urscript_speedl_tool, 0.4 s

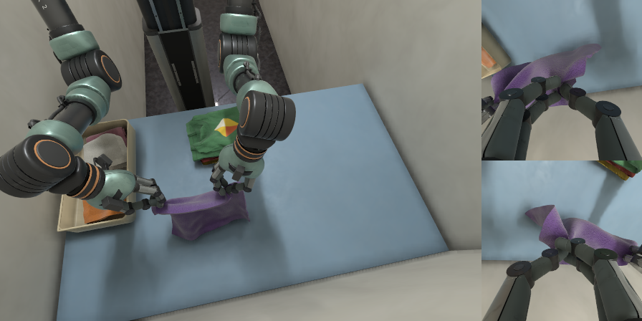R -199 513 120, 38 92 0, 78 -32 54, 0, tips 0 0 143, 12 0 143, -12 8 147. L -31 513 154, -30 93 -21, 92 22 -32, 0, tips 0 6 145, 12 -9 146, -12 -7 148. Base. Camera 760, 0 92 40, 100 0 0

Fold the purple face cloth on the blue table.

speedl(in_tool([-0.015, -0.011, 0.011, -0.01, 0.01, 0.01]), a=5) # right
rq_move(254) # right
set_thumb([0.000, 0.000, 0.000]) # right
set_index([0.000, 0.000, 0.000]) # right
set_middle([0.000, 0.000, 0.000]) # right
speedl(in_tool([-0.013, 0.012, 0.012, 0.02, 0.02, 0.01]), a=5) # left
rq_move(255) # left
set_thumb([0.000, 0.000, 0.000]) # left
set_index([0.000, 0.000, 0.000]) # left
set_middle([0.000, 0.000, 0.000]) # left
set_base([-0.005, 0.000, 0.000])
